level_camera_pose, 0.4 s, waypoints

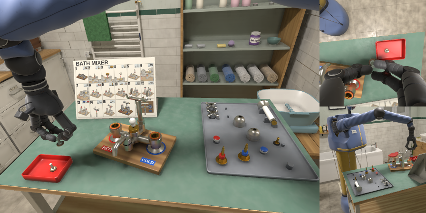R -356 398 461, 0 100 0, -96 0 30, 0, tips 0 -12 158, 15 11 160, -15 7 159. Base. Camera 552, -3 54 84, 100 6 0
R411599365500600500404500530000t500500500i500500500m500500500 B500500500

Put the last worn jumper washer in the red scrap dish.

R390615360499600501408499539001t500503498i500497498
